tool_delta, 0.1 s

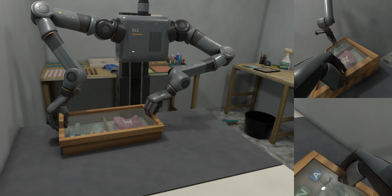R -354 466 847, 19 98 -4, -92 16 -36, 16, tips 15 32 124, 25 64 125, 6 65 124, -14 64 121. L 40 464 1015, -20 98 3, 92 17 35, 15, tips 17 -31 123, 25 -62 125, 6 -63 125, -14 -63 120. Base. Camera 541, 1 36 93, 100 -4 0

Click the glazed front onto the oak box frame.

R498503512500499500485t504531487i499484494m500493497r500495498 L498502511499501499485t503475490i499517494m500509496r500503499 B500500500
